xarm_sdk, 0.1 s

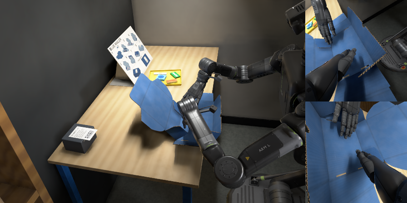R 457 -163 827, -14 -15 -98, 67 72 -20, 29, tips 56 104 74, 27 144 97, 5 153 102, -17 145 98, -40 123 85. L 434 112 826, -16 30 -94, -11 94 32, 30, tips 55 -104 74, 27 -144 96, 4 -154 101, -18 -145 97, -40 -123 85. Base. Camera 328 971 1649, 27 -78 -57, -96 -27 -9
right.set_servo_cartesian([457.4, -163.2, 826.6, -168.4, 0.0, 137.1])
right.set_gripper_position(261)
right.move_thumb(55.5, 103.9, 74.5)
right.move_index(27.3, 143.9, 96.8)
right.move_middle(4.6, 153.0, 102.1)
right.move_ring(-17.0, 145.1, 97.8)
right.move_little(-39.7, 122.9, 85.0)
left.set_servo_cartesian([434.0, 111.5, 826.2, 161.1, -6.7, -170.8])
left.set_gripper_position(266)
left.move_thumb(55.2, -103.8, 74.2)
left.move_index(26.9, -143.6, 96.5)
left.move_middle(3.9, -154.1, 101.3)
left.move_ring(-17.7, -145.0, 97.0)
left.move_little(-40.2, -122.8, 85.1)
base.move(0.0, 0.0, 0.0)

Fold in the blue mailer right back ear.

right.set_servo_cartesian([464.4, -162.3, 837.3, -168.6, -0.2, 137.7])
right.move_thumb(56.1, 103.4, 74.1)
right.move_index(27.3, 144.0, 97.1)
right.move_middle(4.5, 153.4, 101.6)
right.move_ring(-17.8, 146.1, 96.3)
right.move_little(-39.6, 123.0, 84.8)
left.set_servo_cartesian([432.0, 115.9, 818.8, 157.7, -7.4, -170.4])
left.set_gripper_position(133)
left.move_thumb(55.7, -103.7, 74.6)
left.move_index(26.9, -142.8, 96.9)
left.move_middle(2.1, -140.8, 114.4)
left.move_ring(-17.7, -145.0, 96.8)
left.move_little(-40.3, -123.0, 84.9)
base.move(0.0, 0.1, 0.0)
